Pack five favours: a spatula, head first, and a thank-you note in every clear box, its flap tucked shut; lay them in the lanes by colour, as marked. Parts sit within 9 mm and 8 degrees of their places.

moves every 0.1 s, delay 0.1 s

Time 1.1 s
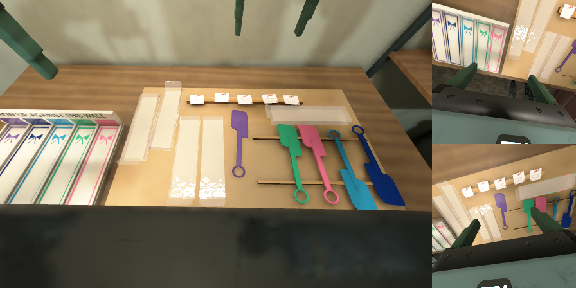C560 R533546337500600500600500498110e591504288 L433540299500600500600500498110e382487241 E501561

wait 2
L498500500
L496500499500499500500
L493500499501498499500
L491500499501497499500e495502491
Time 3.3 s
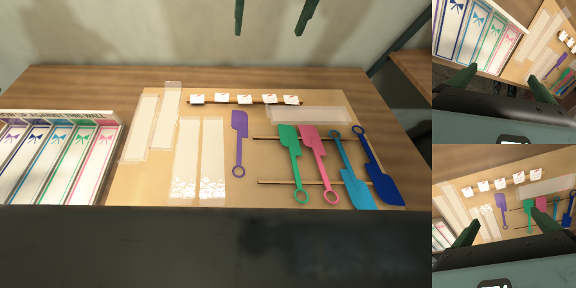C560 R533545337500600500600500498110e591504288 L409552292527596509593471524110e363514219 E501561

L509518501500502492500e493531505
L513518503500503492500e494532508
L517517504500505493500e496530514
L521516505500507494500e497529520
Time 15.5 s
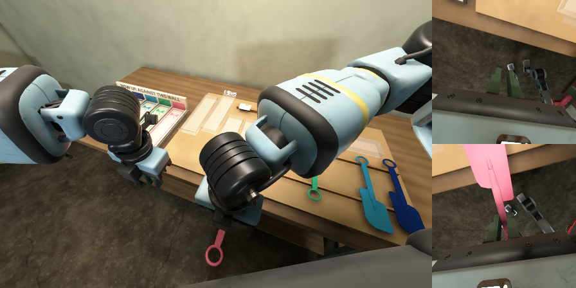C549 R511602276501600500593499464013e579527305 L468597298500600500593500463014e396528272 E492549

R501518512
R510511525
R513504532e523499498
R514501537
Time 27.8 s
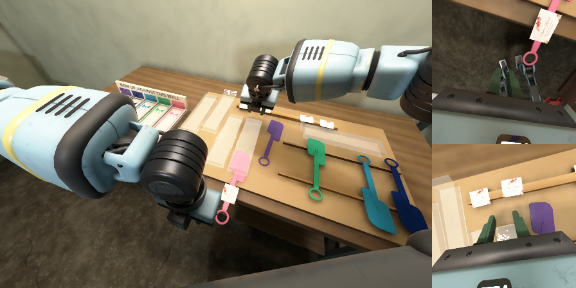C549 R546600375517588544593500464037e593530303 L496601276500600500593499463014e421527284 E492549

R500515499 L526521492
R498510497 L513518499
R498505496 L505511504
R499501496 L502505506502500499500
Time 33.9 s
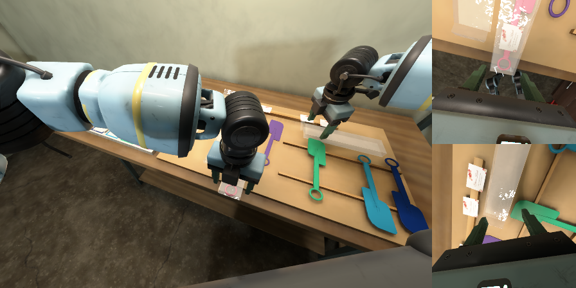C549 R596597348512599509508508401074e631530280 L517598297500600500593500463073e442528288 E492549

R546501494496526509503 L503499508500500500506
R536500495497521507500 L503498507
R525500496498515504500 L503498507
R512500498499508502500
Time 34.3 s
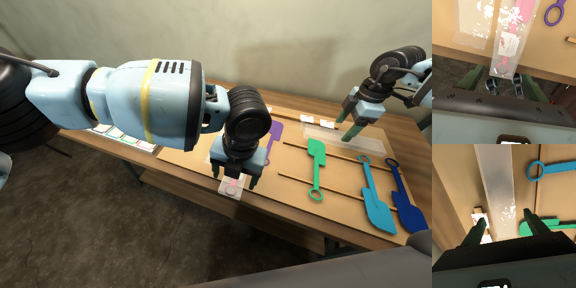C549 R616597345501600500468500405082e638534272 L519598300500600500593500463084e443528288 E492549

R504500500
L500500500
hold
hold
hold
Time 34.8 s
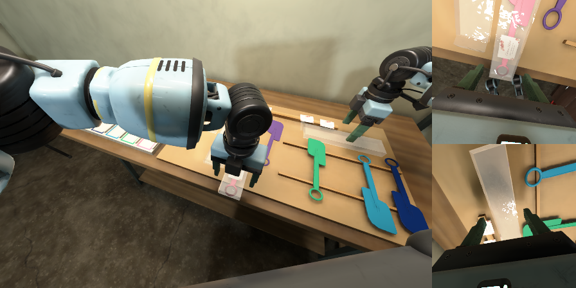C549 R618597345500600500463500407082e638534271 L519598301500600500593500463084e444528288 E492549

hold
R501499501 L500499499
hold
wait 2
R500511499500500500496 L500510501500500500493
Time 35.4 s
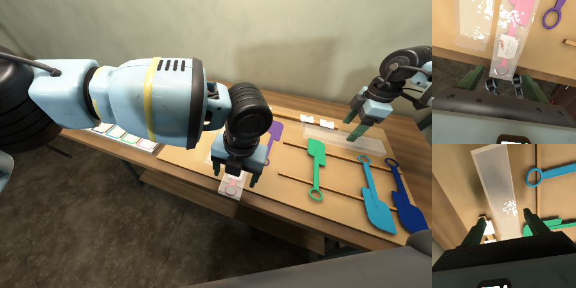C549 R618597345500600500463500407082e638534271 L519597301500600500593500463084e444528288 E492549

R501522499500500500492 L500520501500500500488
R502526499 L500524501
R501522500 L500521501
R500514500 L500514500
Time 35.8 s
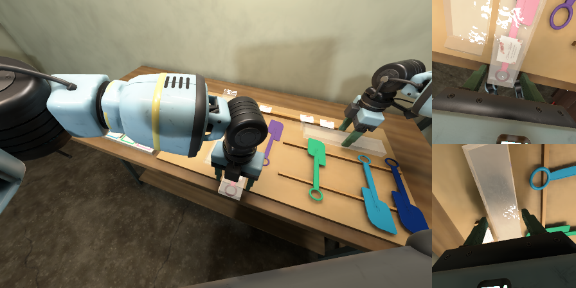C549 R618605345500600499463499407074e638536272 L519605301500600500593500463072e444532289 E492549

R500507500500500500486 L500507500500500500487
R500502500
L500501500
hold
R500499500500500500497 L500499500500500500497
R500490500 L500490500
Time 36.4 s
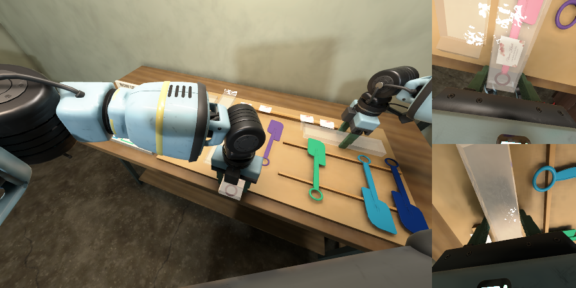C549 R619608345500600500463500407062e638538272 L519608301500600500593500463061e444534289 E492549

R498480500500499500500 L500478500e498485498
R488474499500493500500 L499469500
R477475498500487500500 L496467501
R466483497500481499500 L481478507
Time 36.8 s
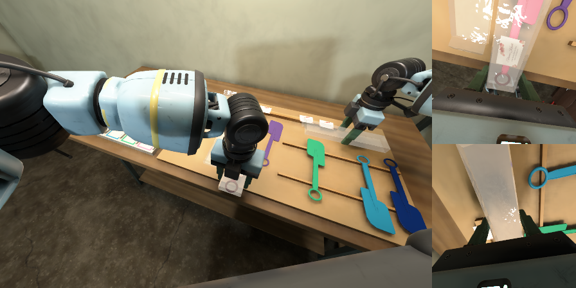C549 R616602345500600500467500406062e638536272 L519601302500600500593500463061e444530289 E492549

R458490498500477500500 L464489513
R453497497500475500500 L454498517500501500500e460497494
R451500497500474500500e486494516 L451501518e460500492
R452501497500473500500e483493517 L451503518e460501491
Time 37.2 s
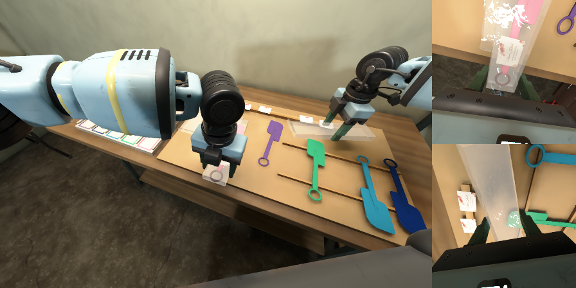C549 R600597344500600500499500400062e635534276 L506595306500600500593500462061e432527287 E492549

R451500497500473500500e482494518 L450503517e462502489
R452500496500474500500e480496519 L451503517e464504488
R451501496500473500500 L451503518e466505487
R451501497499473500500 L451503518e469503486
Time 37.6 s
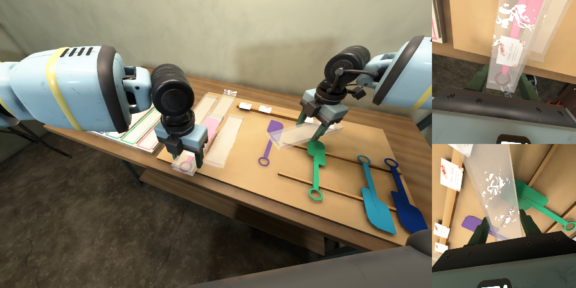C549 R579597342501600500538500407062e627531283 L485595314500600500593500462061e415528282 E492549

R451500497499473501500 L450502518
R452501496500474501500 L451503518
R452501496500474500500 L451503518
R454501497500475500500 L452503517e479502486
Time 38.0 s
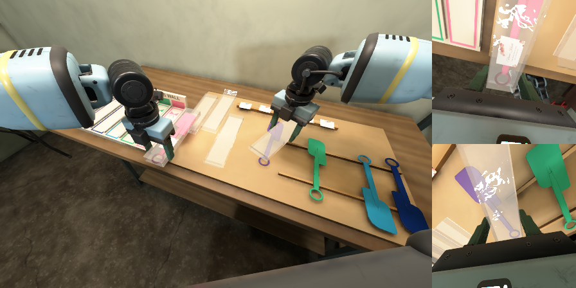C549 R556597341500600500574500433062e613530294 L461596323500600500593500462061e400530274 E492549

R458501497500477500500 L455502516500501500500
R466500498500482501500 L465501513
R476500498500487501500 L475502509
R488500499500493500500e489496504 L488501505
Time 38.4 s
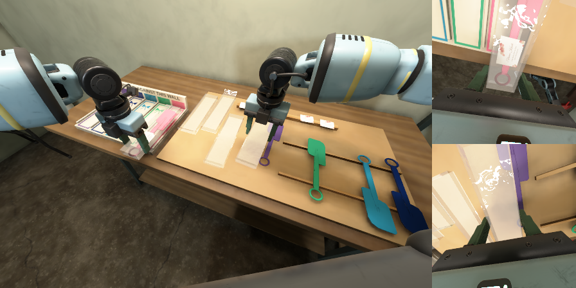C549 R540597340500600499590499457062e604530299 L445597329500600500592500461061e395531271 E492549

R496500500e496497501
Re500500500
hold
L500499500501500500500
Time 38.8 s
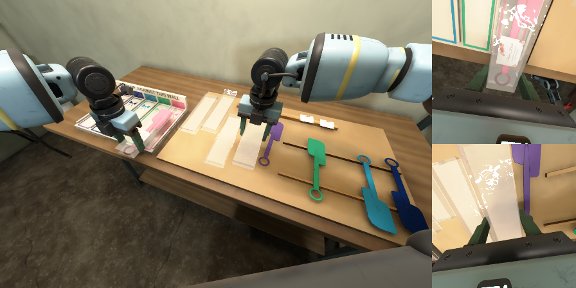C549 R537597339500600499593499463062e601530300 L442598330499600500592500461061e394532270 E492549

hold
hold
R500511500 L500508500
R500521500 L500516500
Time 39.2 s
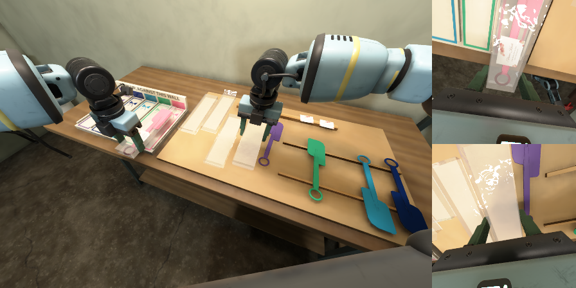C549 R537598340500600499593499463062e602530300 L442598330499600500592501461061e393532270 E492549

R500525500 L499520500
R500522500 L499517500
R500514500 L500512499
R500507500501499500512 L500507500500500500510
